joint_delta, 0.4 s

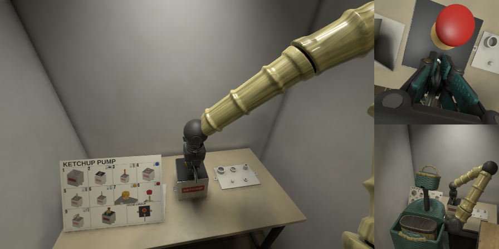R joints 146 25 35 132 107 43 79, 569 -103 205, 20 0 -98, 0 -100 0, 10. Torso joints 581. Camera 139 -14 693, 85 -13 -51, -15 -99 0

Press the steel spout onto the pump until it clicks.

R497501502496507504493490
